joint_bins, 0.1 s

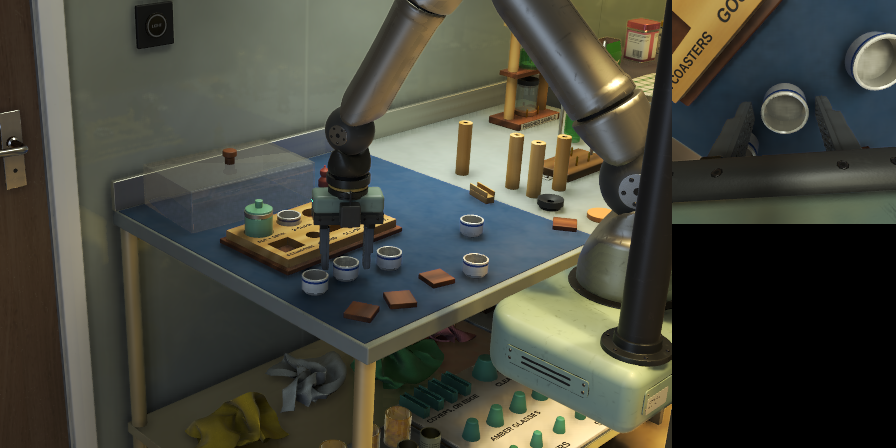R joints -24 34 -5 118 5 28 52, 462 149 30, 0 0 -100, -61 -80 0, 56. Torso joints 473. Camera -627 1219 738, 66 -64 -39, -68 -73 3

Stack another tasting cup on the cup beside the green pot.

128 128 128 128 128 128 128 131 128
